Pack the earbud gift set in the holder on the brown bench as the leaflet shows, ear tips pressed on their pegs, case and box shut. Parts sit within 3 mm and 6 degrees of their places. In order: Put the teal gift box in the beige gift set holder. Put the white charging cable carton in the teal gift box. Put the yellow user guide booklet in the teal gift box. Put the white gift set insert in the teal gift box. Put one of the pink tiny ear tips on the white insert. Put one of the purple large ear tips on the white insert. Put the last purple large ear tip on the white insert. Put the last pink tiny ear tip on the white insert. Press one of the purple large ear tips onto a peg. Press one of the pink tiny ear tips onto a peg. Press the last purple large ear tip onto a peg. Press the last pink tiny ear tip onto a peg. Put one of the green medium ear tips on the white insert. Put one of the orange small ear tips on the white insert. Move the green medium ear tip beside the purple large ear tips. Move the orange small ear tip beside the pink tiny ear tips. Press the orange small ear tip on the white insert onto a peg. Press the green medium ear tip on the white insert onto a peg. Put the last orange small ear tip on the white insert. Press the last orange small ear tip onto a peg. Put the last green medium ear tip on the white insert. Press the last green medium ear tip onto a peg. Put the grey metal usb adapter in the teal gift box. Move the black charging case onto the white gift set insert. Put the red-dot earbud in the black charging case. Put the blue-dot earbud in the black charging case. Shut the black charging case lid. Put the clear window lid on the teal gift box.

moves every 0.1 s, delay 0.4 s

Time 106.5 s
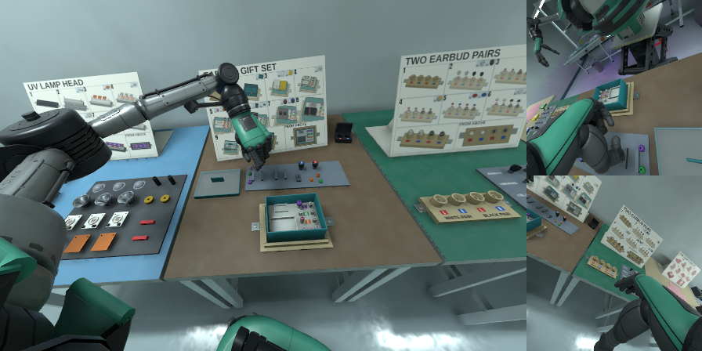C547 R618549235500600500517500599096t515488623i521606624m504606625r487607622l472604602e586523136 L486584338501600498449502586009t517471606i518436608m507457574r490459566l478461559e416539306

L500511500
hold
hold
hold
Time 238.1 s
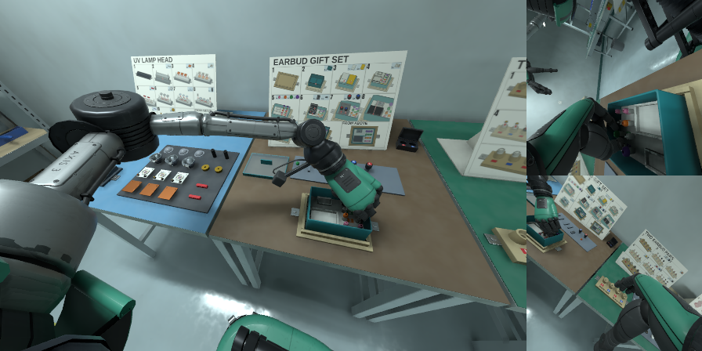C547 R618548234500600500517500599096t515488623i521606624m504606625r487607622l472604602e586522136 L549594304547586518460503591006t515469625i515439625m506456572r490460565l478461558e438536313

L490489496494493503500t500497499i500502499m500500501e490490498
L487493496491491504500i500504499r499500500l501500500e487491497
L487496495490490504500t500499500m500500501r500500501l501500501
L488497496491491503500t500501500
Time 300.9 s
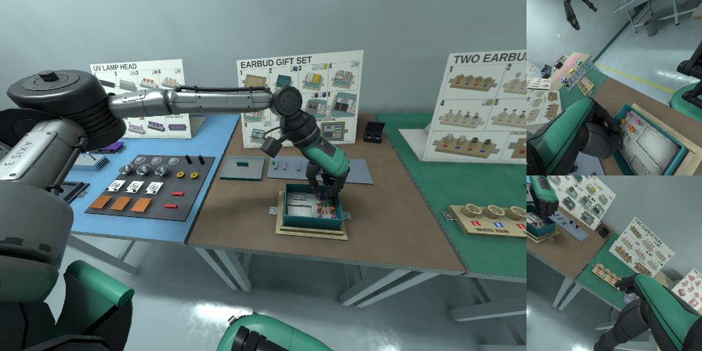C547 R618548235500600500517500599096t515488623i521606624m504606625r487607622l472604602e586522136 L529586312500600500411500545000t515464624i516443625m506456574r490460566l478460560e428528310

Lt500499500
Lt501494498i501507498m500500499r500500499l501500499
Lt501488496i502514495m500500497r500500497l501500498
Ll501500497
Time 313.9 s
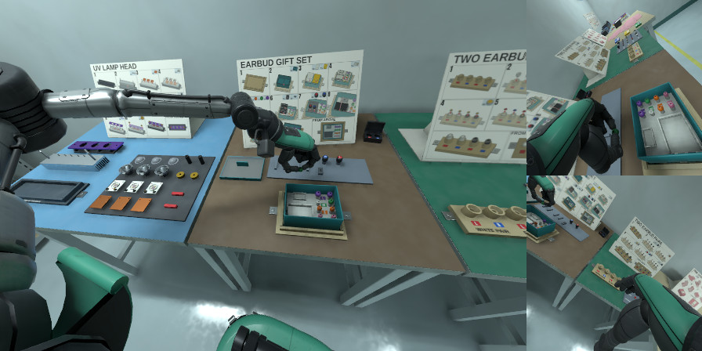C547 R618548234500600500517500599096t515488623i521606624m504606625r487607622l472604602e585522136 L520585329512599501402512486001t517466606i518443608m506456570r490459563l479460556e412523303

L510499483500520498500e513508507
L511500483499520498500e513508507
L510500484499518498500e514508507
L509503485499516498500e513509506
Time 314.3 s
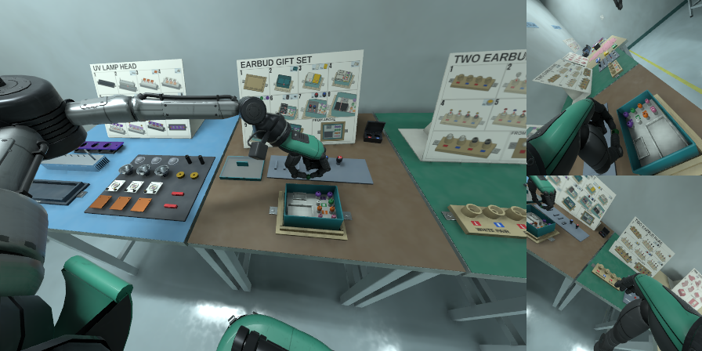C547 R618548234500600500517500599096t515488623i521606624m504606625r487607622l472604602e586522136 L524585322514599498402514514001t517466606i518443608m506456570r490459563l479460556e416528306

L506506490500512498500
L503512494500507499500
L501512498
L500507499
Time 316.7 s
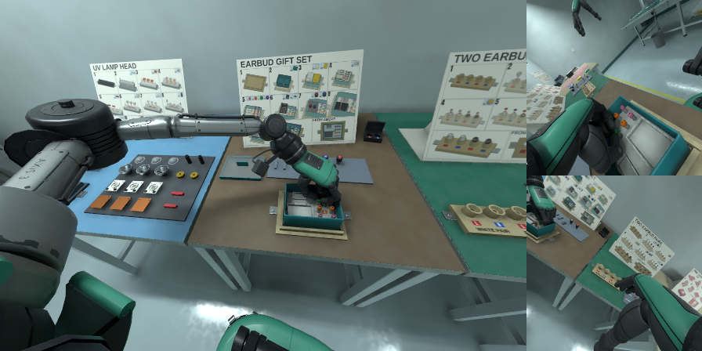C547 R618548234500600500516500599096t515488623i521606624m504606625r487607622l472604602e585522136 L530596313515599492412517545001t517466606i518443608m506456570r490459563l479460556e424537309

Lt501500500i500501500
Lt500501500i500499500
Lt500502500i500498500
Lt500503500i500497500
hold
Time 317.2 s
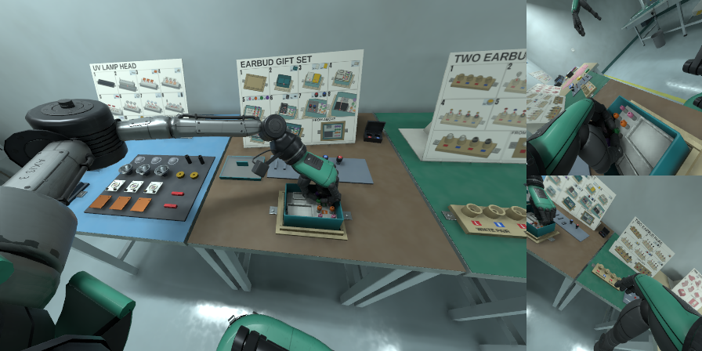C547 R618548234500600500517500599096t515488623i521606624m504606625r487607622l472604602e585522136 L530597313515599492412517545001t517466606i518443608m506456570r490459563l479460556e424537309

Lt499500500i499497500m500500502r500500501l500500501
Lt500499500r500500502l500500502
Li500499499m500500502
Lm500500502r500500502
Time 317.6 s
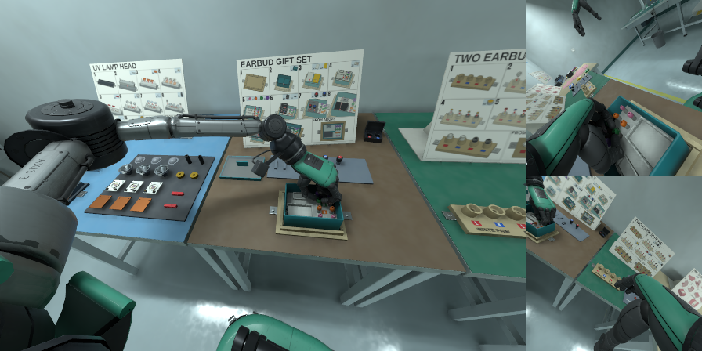C547 R618548234500600500517500599096t515488623i521606624m504606625r487607622l472604602e585522136 L530597313515599492412517545005t517468606i518441608m506456570r490459563l479460556e424537309

Ll500501501
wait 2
L500495500
L500490500
L499482500e500489500
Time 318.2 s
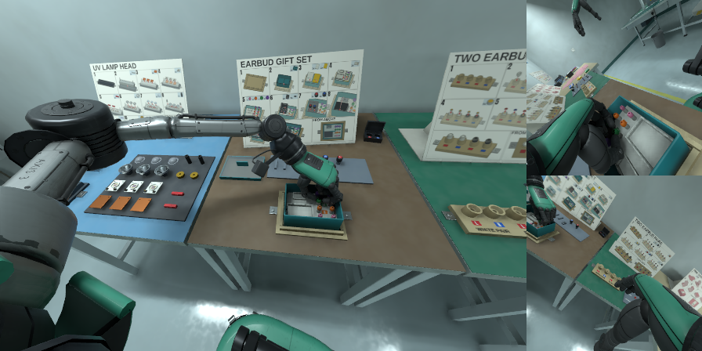C547 R618548234500600500516500599096t515488623i521606624m504606625r487607622l472604602e585522136 L530597313515599492412517545005t517468606i518439608m506457574r490459565l478461559e424537309

L499476500500500501500
L500473499501500503500
L500475498503500506500
L500483498504500509500
L500492499505500509500
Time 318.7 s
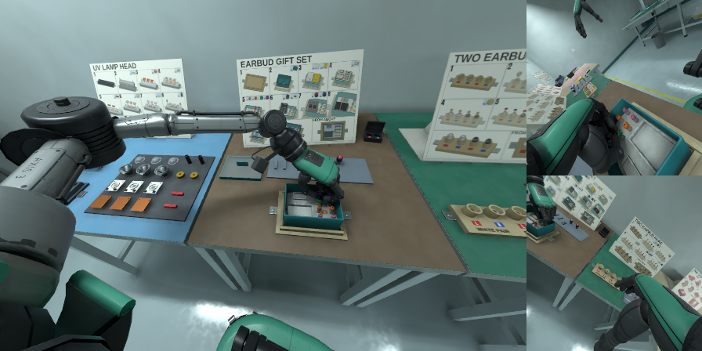C547 R618548234500600500516500599096t515488623i521606624m504606625r487607622l472604602e585522136 L529592313515599492412517545005t517468606i518439608m506457574r490459565l478461559e423533309

L501498499504500508500
L500499499503500506500
hold
hold
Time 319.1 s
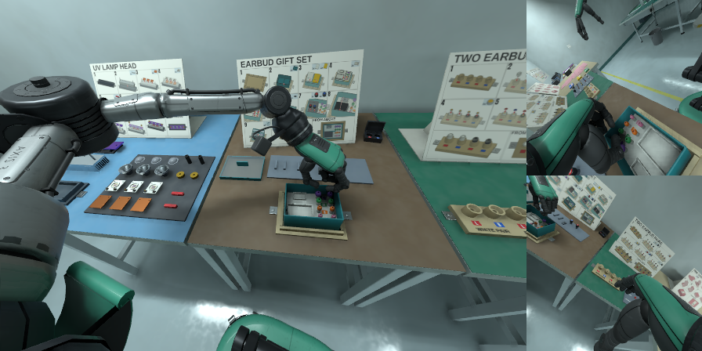C547 R618548234500600500517500599096t515488623i521606624m504606625r487607622l472604602e586522136 L529583312508600496411509545005t517468606i518439608m506457574r490459565l478461559e425528309

hold
Lt500500501i499499502
Lt501506508i498490511
Lt501520517i497474517
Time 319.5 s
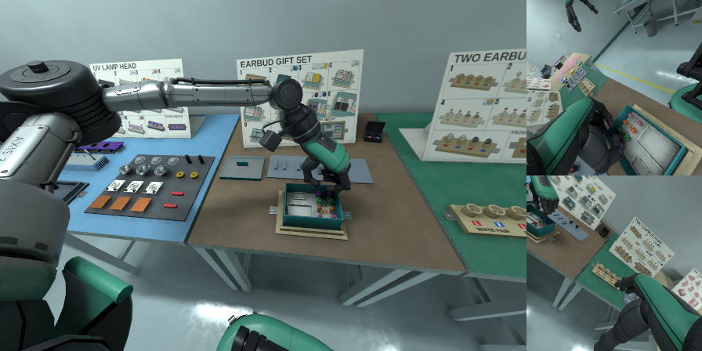C547 R618548234500600500516500599096t515488623i521606624m504606625r487607622l472604602e585522136 L529583312500600500411500545005t517468606i518439608m506457574r490459565l478461559e428525310

Lt498537516i497465513
Lt498534508i500471504
Lt498522499i501483498
Lt499510497
Lt499504499
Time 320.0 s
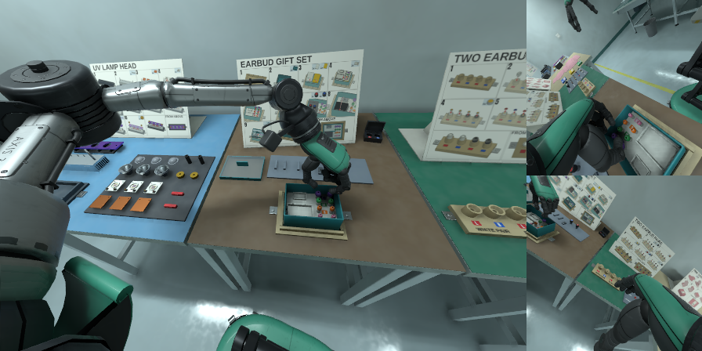C547 R618548234500600500516500599096t515488623i521606624m504606625r487607622l472604602e585522136 L529583312500600500411500545020t518476616i516426620m506456574r490459565l478461559e428525310

hold
hold
Lt500494502i500506502
Lt500488502i500512502
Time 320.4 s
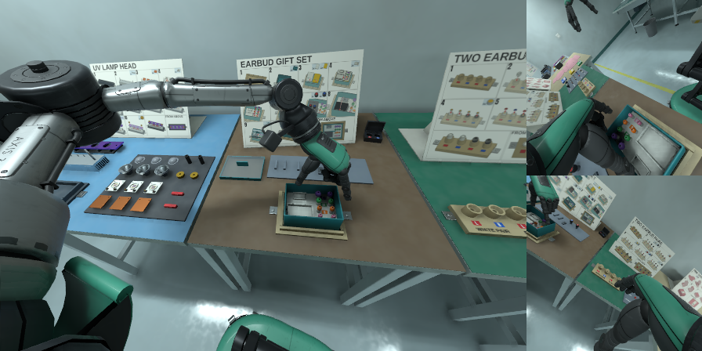C547 R618548234500600500517500599096t515488623i521606624m504606625r487607622l472604602e585522136 L529583312500600500411500545071t516511623i515395624m506456574r490459565l478461559e428525310

Lt500485501i500515501
Li500511500
Lt500492499i500510499
Lt500490500i500512500
Lt500488500i500512500
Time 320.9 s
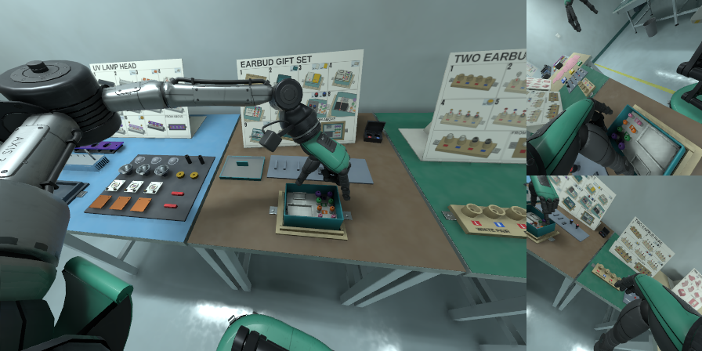C547 R618548234500600500517500599096t515488623i521606624m504606625r487607622l472604602e585522136 L529583312500600500411500545062t515506625i515401626m506456574r490459565l478461559e428525310

Lt500489500i500505500
Lt500498500
Lt500501500i500504500m500500499
Lt500501500i500501500m500500501
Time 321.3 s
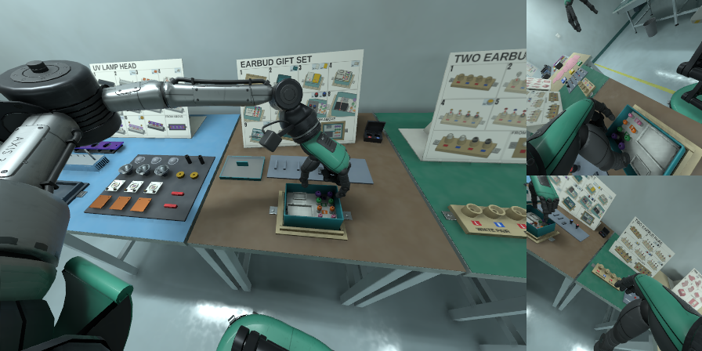C547 R618548234500600500517500599096t515488623i521606624m504606625r487607622l472604602e585522136 L529583312500600500411500545037t515490625i515419625m506456574r490459565l478461559e428525310

Lm500500501
Lt500496500i500502500m500500499r500500499l501500499
Li500501500m499500500r500500501l501500500
Li500503500m500500499r499500500
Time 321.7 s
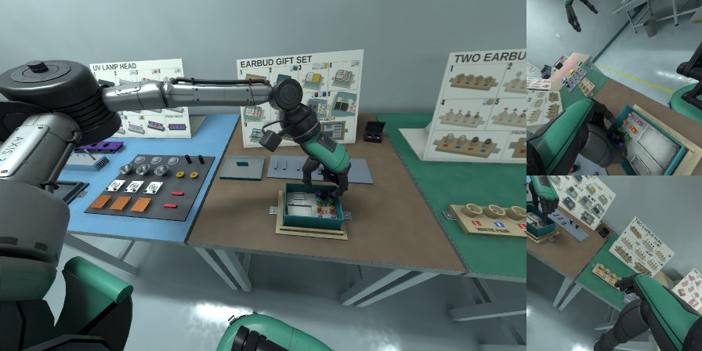C547 R618548234500600500516500599096t515488623i521606624m504606625r487607622l472604602e585522136 L529583312500600500411500545029t515485625i515425625m506456573r490459565l478461559e428525310

Li499500500m500500501r500500501l500500501
hold
Li500499500
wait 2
L500503500
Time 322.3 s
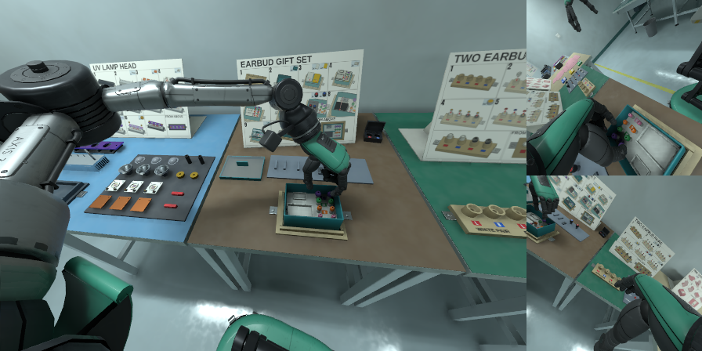C547 R618548234500600500517500599096t515488623i521606624m504606625r487607622l472604602e585522136 L529583312500600500411500545025t515481625i515425625m506457574r490459566l479461560e428525310

L500505500
L500507499
L500505499e501499500
L500503500e501498500
L500501500
hold
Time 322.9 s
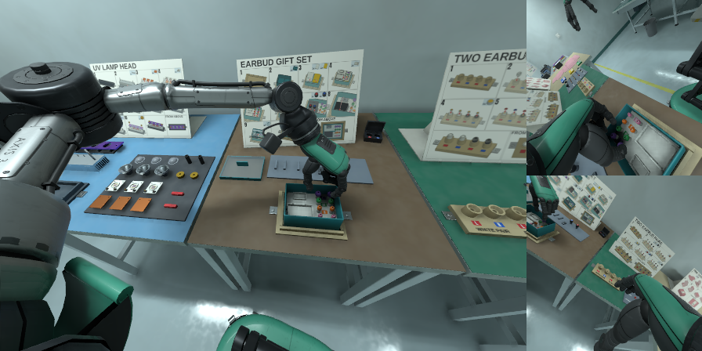C547 R618548234500600500516500599096t515488623i521606624m504606625r487607622l472604602e585522136 L529585312500600500411500545025t515481625i515425625m506457574r490459566l479461560e428525310

hold
hold
Lt500494500i500505500
hold
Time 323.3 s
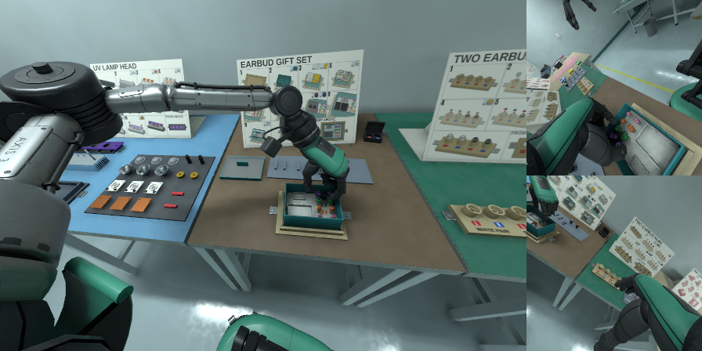C547 R618548234500600500516500599096t515488623i521606624m504606625r487607622l472604602e585522136 L529586312500600500411500545025t515481625i515425625m506457574r490459566l479461560e428525310

Lt500494500i500505500
Lt500495500i500505500
Lt500495500i500505500
Lt500495500i500505500
Lt500495500i500505500
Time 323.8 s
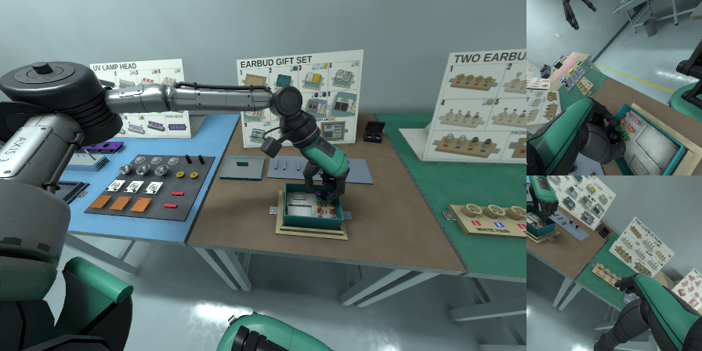C547 R618548234500600500516500599096t515488623i521606624m504606625r487607622l472604602e585522136 L529586312500600500411500545017t515475625i515430625m506457574r490459566l479461560e428525310

Lt500495500i500505500
Lt499495500i500506500
Lt499495500i500506500
Lt500495500i501506500
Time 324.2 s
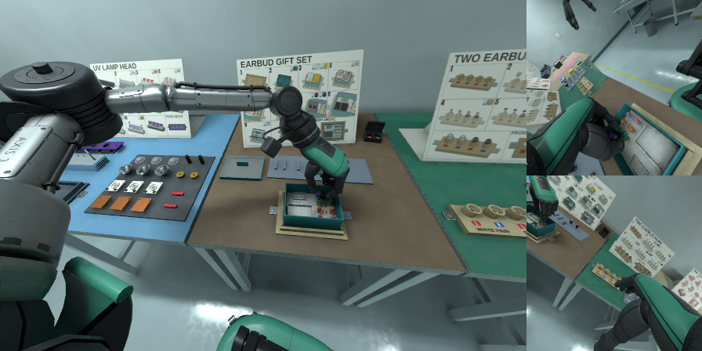C547 R618548234500600500516500599096t515488623i521606624m504606625r487607622l472604602e585522136 L529586312500600500411500545008t516469625i516436626m506457574r490459566l479461560e428525310

Lt500494500i501506500
Lt500494500i501506500
Lt500496499i500504499m500500499
Lt500496498i500505498m500500498r500500498l500500498
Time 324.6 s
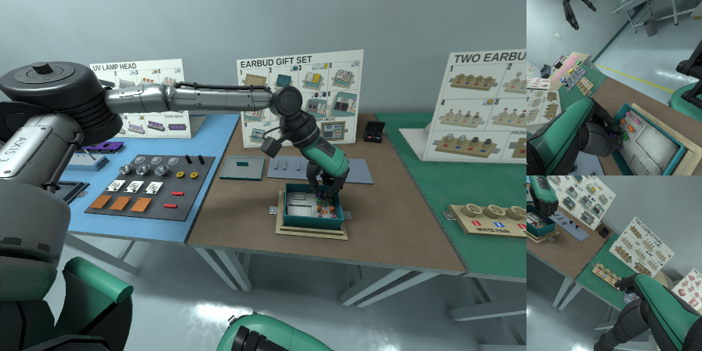C547 R618548234500600500517500599096t515488623i521606624m504606625r487607622l472604602e585522136 L529586312500600500411500545000t515463625i516443626m506457574r490459566l479461560e428525310

Lt500495499m500500497
Lt500496499i500501500m500500499
Li500499500l500500501
Li500501500m500500502r500500501
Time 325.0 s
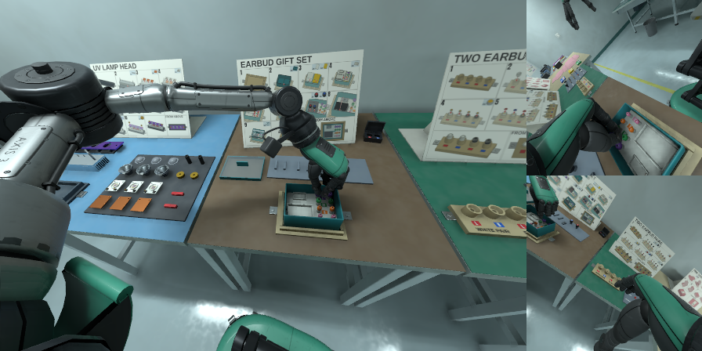C547 R618548234500600500517500599096t515488623i521606624m504606625r487607622l472604602e585522136 L529586312500600500411500545000t515460625i517448626m506456574r490459566l479461560e428525310

Lt501494499i501503499m500500501
Lr499500500l501500500
Li501504499m500500499l500500499
Lm500500498r500500498
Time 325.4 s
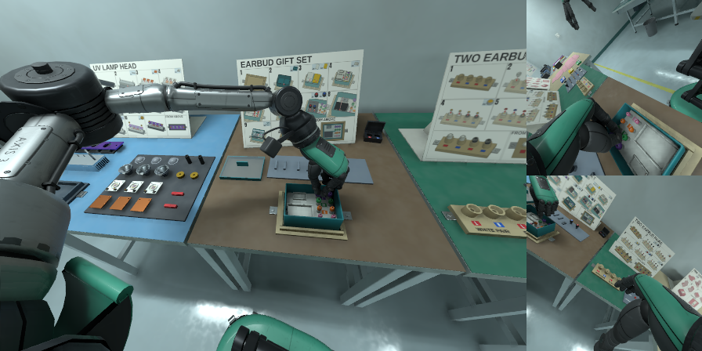C547 R618548234500600500517500599096t515488623i521606624m504606625r487607622l472604602e585522136 L529586312500600500411500545000t515460625i517449626m506457573r491459564l478461559e428525310

Li500504499l500499499
Lt500497499
Li500503499m500500501r500500501l501500500
hold
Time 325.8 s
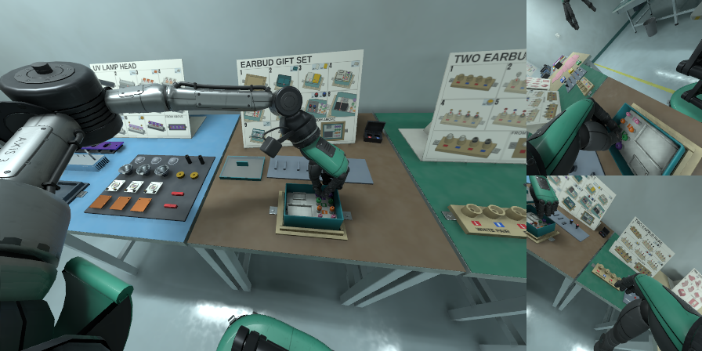C547 R618548234500600500517500599096t515488623i521606624m504606625r487607622l472604602e585522136 L529586312500600500411500545000t515459625i517447626m506456572r490460564l478461558e428525310

hold
hold
Lt500497498
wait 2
Lt501496499
Lt501495498m500500499
Lr500500499l500500499
hold
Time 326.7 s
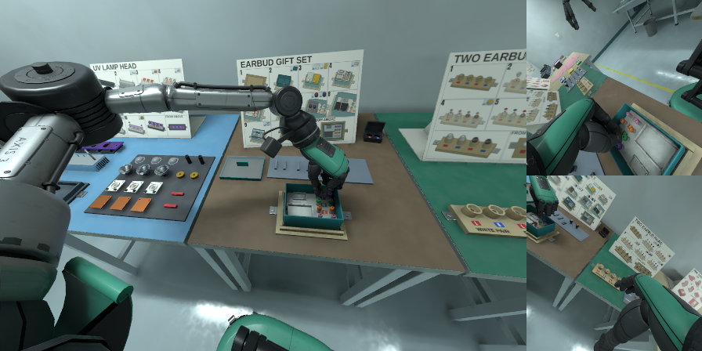C547 R618548234500600500517500599096t515488623i521606624m504606625r487607622l472604602e585522136 L529586312500600500411500545000t514460625i517449625m506456572r490460564l479461558e428525310

L500500500t500494499i501503499m500500499r500500499
L500505500m500500498r500499498l500499499
L500510500t501495498i501502499m500500498l500499498
L500512500t500498499i500498500m500500499r499500500l501500500
L500511500m500500502r500501502l500501502
L500507500t500496499i500499500m500500503r500501503l500501502
L500504500
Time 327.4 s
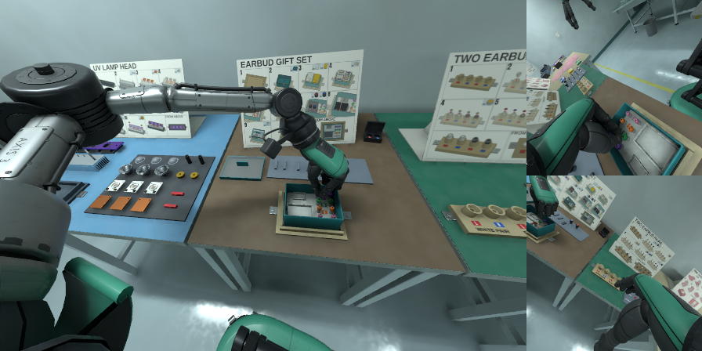C547 R618548234500600500517500599096t515488623i521606624m504606625r487607622l472604602e585522136 L529588312500600500411500545000t514461625i517450625m506456570r490459562l479460556e428526310

L500503500t501494499i500500499
L499505500t501488497i501507497m500500499r500499499l501500499
L499506500m500500497r500499498l500499498
L499507499r500500497
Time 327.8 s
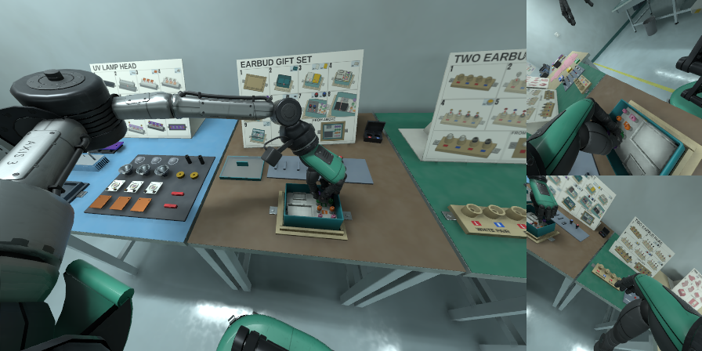C547 R618548234500600500516500599096t515488623i521606624m504606625r487607622l472604602e586522136 L529591312500600500411500545000t514461625i518450625m506456572r490460564l478461558e429527310

Lt502489497m500500498r500500498
Lt503489497l501500499
L499506500
Lt505491498i500504498
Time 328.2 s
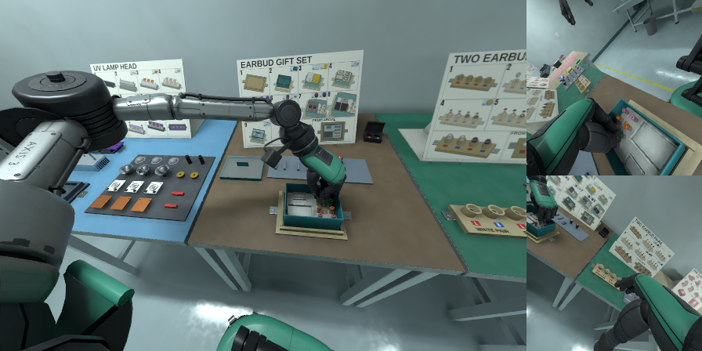C547 R618548234500600500517500599096t515488623i521606624m504606625r487607622l472604602e586522136 L529591313500600500411500545000t512459625i518454624m506456570r490459563l478460556e429528311

L499505500
L499499500
L499492500
L500489500502504499500t507499500i499495502e499494499
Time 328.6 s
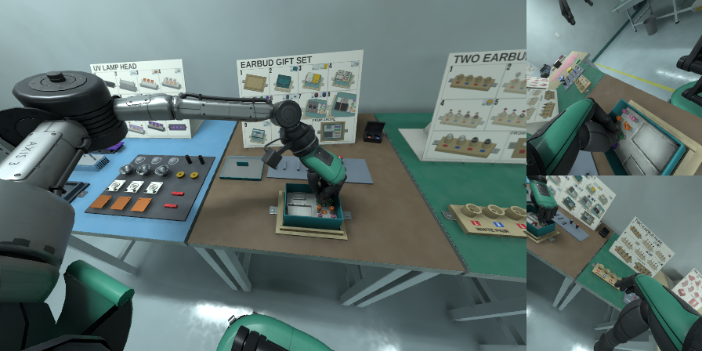C547 R618548234500600500517500599096t515488623i521606624m504606625r487607622l472604602e586522136 L529592313500600501411500545000t510457624i518454624m506456569r490459562l479460555e429528311

L502488499505508497500t507499500m500500502r500500502l500500502e502494500
L504492498507512495500m500500503r500500503l500501503e501498500
L505496497508515494500m500500503
L505497498509516493500m500500503r500500502l500500502
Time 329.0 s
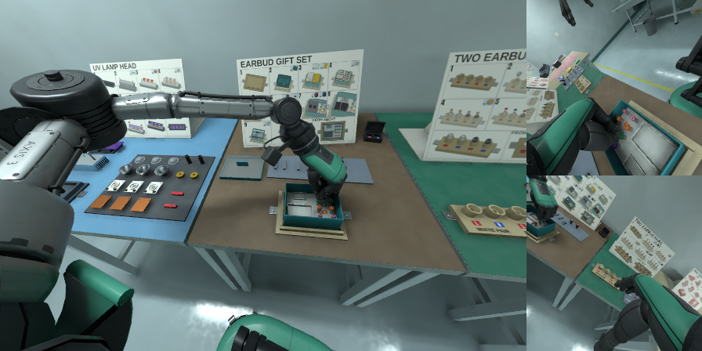C547 R618548234500600500516500599096t515488623i521606624m504606625r487607622l472604602e585522136 L529589312500600501412500547000t508458624i518454624m506456569r490459562l479460555e428527310

L504498497509516493500l500500501
L504497498508516493500
L504497498507516492500
L504498498507516491500r500500501
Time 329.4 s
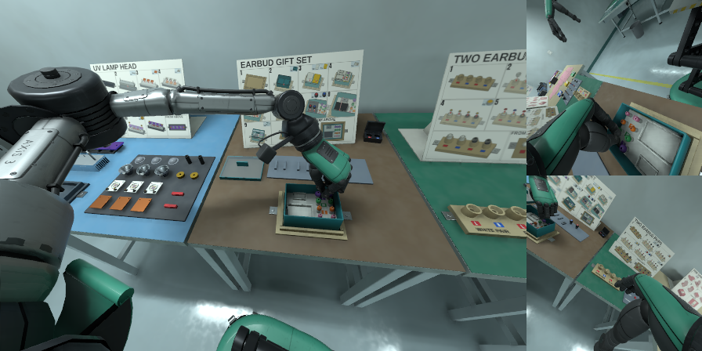C547 R618548234500600500517500599096t515488623i521606624m504606625r487607622l472604602e585522136 L531587312509599511423500563000t509458624i517452625m506457573r490459565l479461559e429527311

L504498499507516491500t506499500i500497501e498507500
L503498499506515491500e499506500
L503498499504513492500i500498501
L502499499503510494500t505498499i500499500
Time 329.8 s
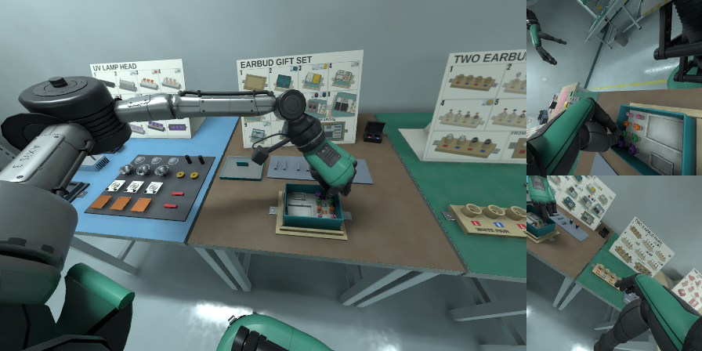C547 R618548234500600500517500599096t515488623i521606624m504606625r487607622l472604602e585522136 L533586311524595518439500579000t509458624i517452625m506457574r490459566l479461559e428531311

L502499500502507496500t505496499i500501500m500500499r500500499l500500499
Lm500500497r500500497l500500498
Lt505496499i501501500l501500497
Lm500500497r500500497l501499498
